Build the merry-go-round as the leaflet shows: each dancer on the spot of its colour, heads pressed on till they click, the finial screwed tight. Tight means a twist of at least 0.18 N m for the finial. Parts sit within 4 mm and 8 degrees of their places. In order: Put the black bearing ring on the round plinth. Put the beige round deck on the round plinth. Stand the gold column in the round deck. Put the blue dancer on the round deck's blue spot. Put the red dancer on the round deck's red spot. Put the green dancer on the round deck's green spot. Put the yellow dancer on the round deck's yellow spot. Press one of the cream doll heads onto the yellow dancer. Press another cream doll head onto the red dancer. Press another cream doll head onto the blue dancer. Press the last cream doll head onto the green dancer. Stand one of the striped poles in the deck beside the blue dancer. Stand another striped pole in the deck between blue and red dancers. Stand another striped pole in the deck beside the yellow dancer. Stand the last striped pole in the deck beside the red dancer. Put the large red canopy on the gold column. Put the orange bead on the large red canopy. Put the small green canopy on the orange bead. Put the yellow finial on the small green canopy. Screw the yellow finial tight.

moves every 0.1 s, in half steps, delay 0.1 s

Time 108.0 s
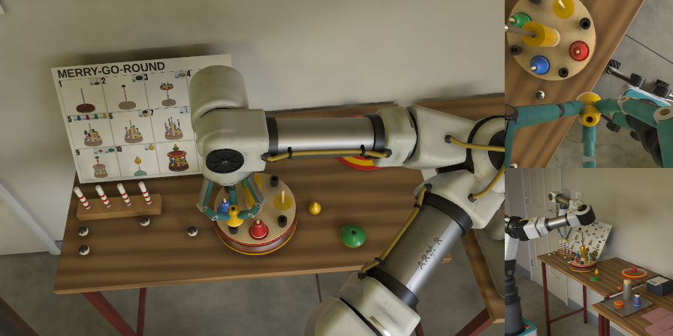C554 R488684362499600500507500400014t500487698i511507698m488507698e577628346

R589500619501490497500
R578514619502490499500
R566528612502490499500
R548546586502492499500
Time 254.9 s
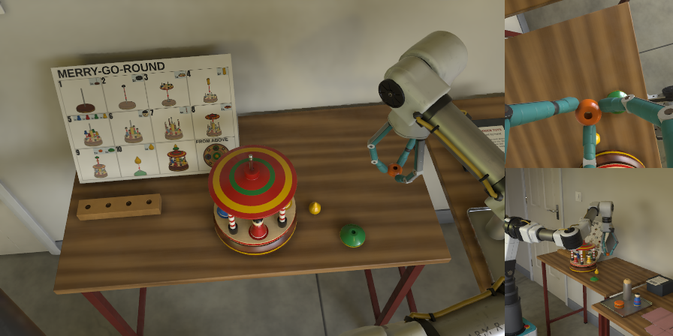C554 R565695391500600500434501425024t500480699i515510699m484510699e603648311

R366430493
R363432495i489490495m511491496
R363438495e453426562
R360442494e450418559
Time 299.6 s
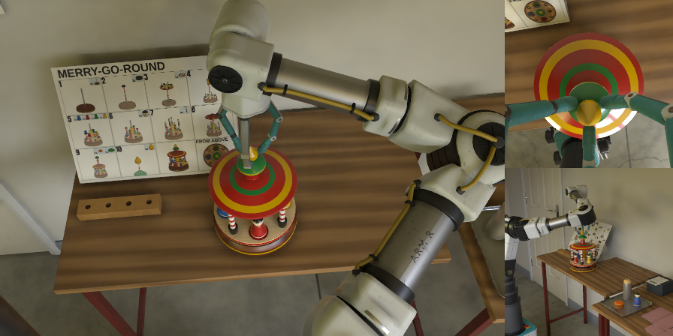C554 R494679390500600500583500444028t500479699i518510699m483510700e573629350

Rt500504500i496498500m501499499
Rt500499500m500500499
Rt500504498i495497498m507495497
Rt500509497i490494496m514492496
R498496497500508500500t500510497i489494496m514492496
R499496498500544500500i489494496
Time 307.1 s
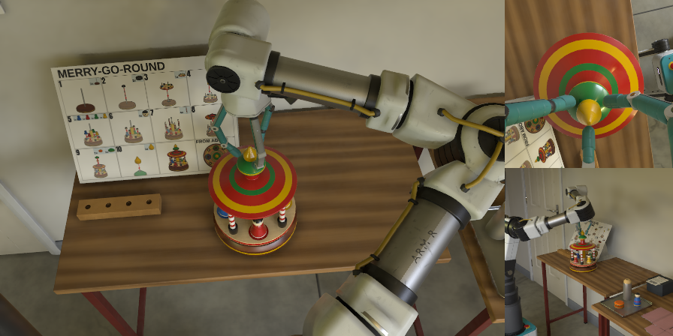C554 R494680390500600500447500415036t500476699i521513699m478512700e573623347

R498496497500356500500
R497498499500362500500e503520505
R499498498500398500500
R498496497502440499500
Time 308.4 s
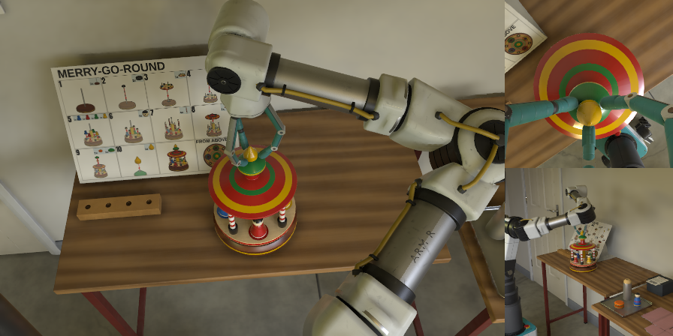C554 R494679390500600500546500411028t500480699i518511699m483510699e573626349

Rt500500501i500499500m501500500
Rt500512496i484490494m518490494
Rt500524490i470482486m531481485
R499498498500506500500t500526489i467481484m533480483
R499496498500544500500t500524491i469482485m531482485
R499496498501586502500t500524490i468481484m532481484
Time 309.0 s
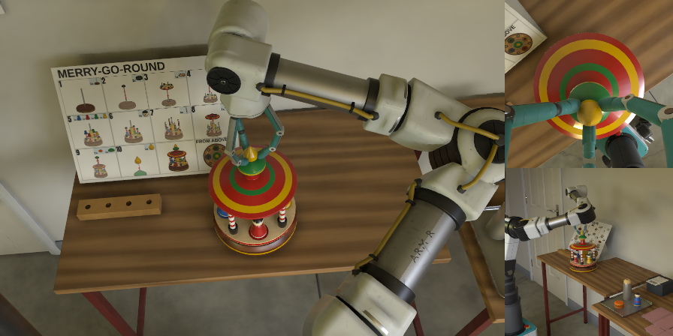C554 R494680390500600500544500410021t500484698i515509699m485509699e573626349

R498496497501620502500t500525490i467480483m533480483e505486490
R500496496501636502500i466480483m534479483
R498496497500644500500t500527489i464479481m536478481
R498496497500646500500t500528488i463478480m537478480e502484492
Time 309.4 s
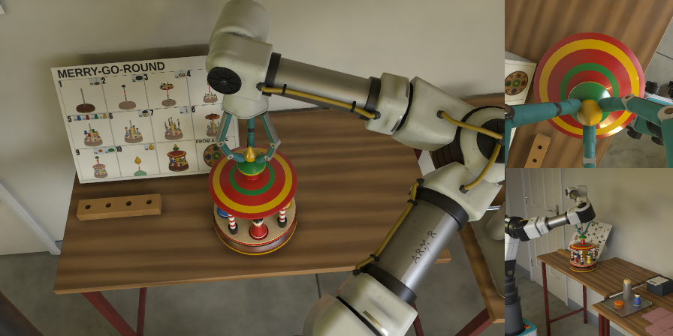C554 R494680390500600500485500401021t500483698i515509699m486509699e573625348

R498496497500646500500t500529488i462478480m538477480
R498496497500646500500t500530487i461477479m539477478e503480489
R498496497500646500500t500532486i459476477m541476477
R498496497500646500500i458476477m541475476
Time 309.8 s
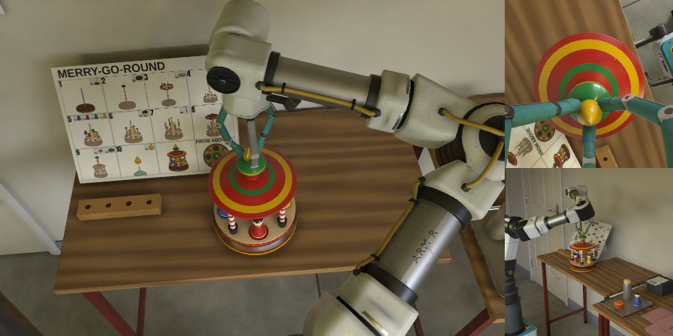C554 R494680390500600500419500441021t500484698i515509699m486508699e573622347

R498496497500646500500t500533485i457475475m542475475e503482489
R498496497500646500500t500534485i456475475m543474475
R498496497500646500500i456474474m544474474e502478487
R496496498500648500500t500535484i455473473m545473473
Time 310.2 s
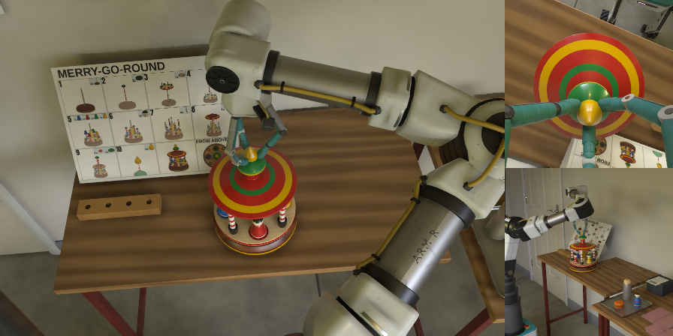C554 R494680390500600500401500516021t500484698i515509698m486508699e573619345

R496496498500648500500t500536483i454473472m546473472e500478488
R496494498500648500500
R496496498500646500500e499476487
R496496498500646500500t500537483i453472471m547472471
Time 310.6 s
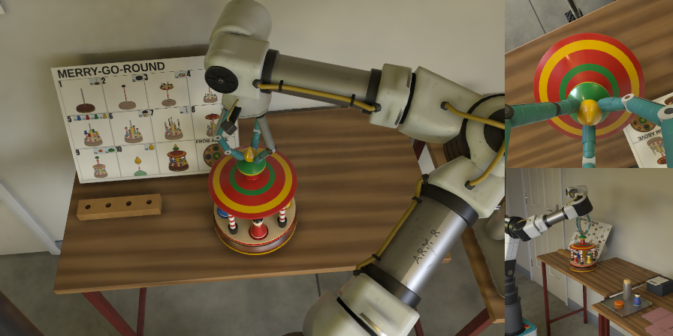C554 R494680390500600500442500582020t500484698i515509698m486508698e572615344

R496496498500646500500t500538482i452472470m547471470
R496494498500640500500i451472470e497476488
R496494498500604500500
hold
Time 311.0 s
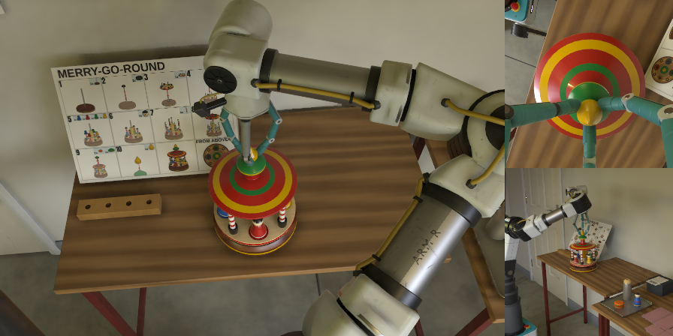C554 R494680390500600500515500599020t500484698i515508698m487509698e572611342

hold
hold
Ri449474469m545469470
hold
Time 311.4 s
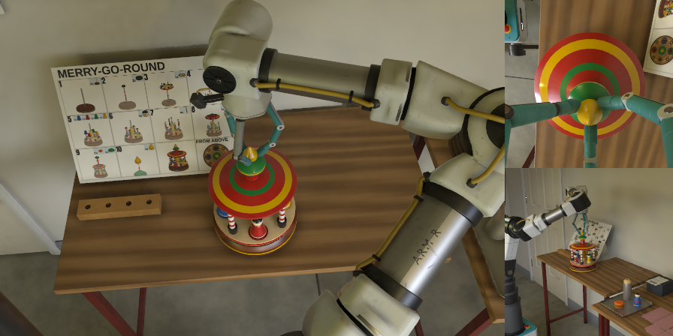C554 R494680390500600500532500595020t500484698i516508698m488510698e571609341

R497494499502502499500
R497494499502518499500
R497494499500536500500i449475469m544468470
R497496499500550500500
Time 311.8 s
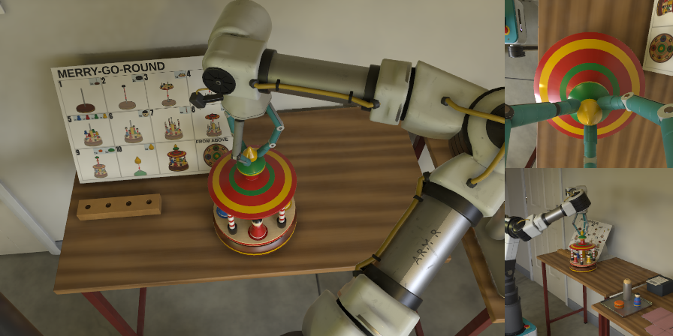C554 R494680390500600500536500593020t500484698i516508698m487509698e571609341

R497496499500556500500
R497494499500560500500i448475469m545467470e499490494
R497494499500560500500
R497494499500546500500t500539482i447476468
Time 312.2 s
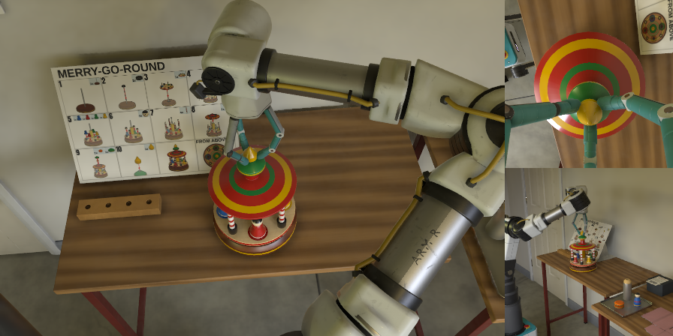C554 R494680390500600500562500578020t500483698i516508698m487509698e571608341

hold
Ri447477469m544465469
hold
Rt500538483i447479470m543463470
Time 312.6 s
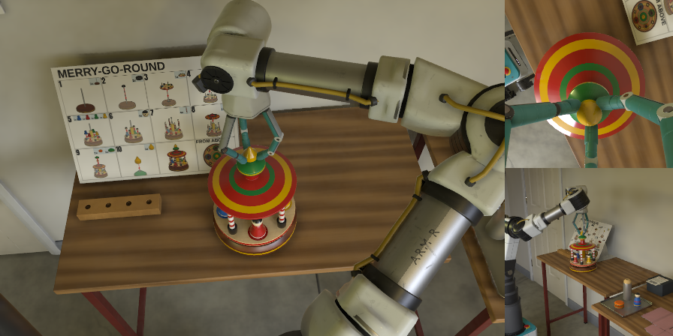C554 R494680390500600500573500568020t500484698i516507698m488511698e570606340

hold
R497496499500504500500t500537483i448480470m542463470
R499496498500516500500
R499496498500532500500i448482470m541463470
R499496498502546499500i447482470m541462470
R499496498502552499500t501538483i446483470m541461470e498488492
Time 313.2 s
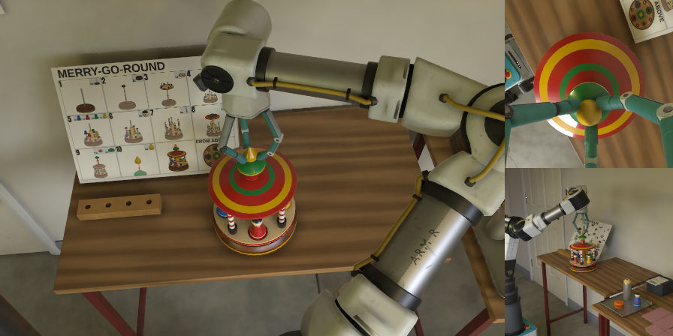C554 R494680390500600500577500563020t500483698i516506698m488511698e570606340

R499496498500542500500m542460469
hold
Rt501538483i446484470m541459469
R499498498500498500500t501538483i445485470m540458469
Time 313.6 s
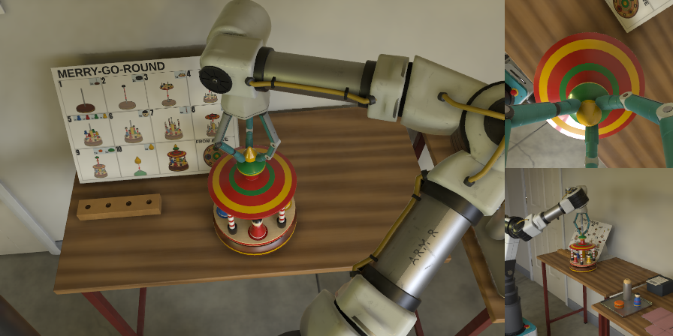C554 R494680390500600500590500545020t500484698i516505698m488511698e570604339

hold
Rt501538483i445486470m539457469
hold
Rt501538483i445487470m539456469
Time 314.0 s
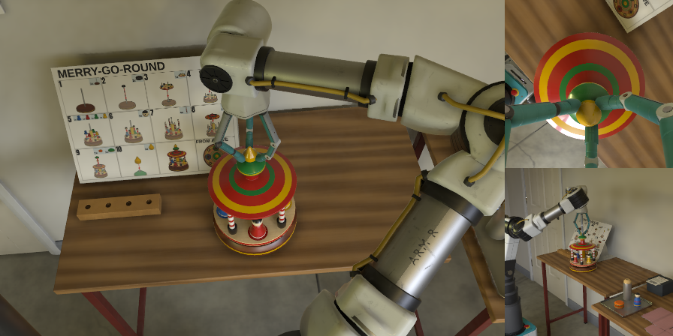C554 R494680390500600500589500546020t500483698i516506698m487511698e570605339

Rt501529488i458484479m536469477
R498496497t500510497i484497495m511488495
Rt500499500i500501500m499500500
Rt500499500i500501500
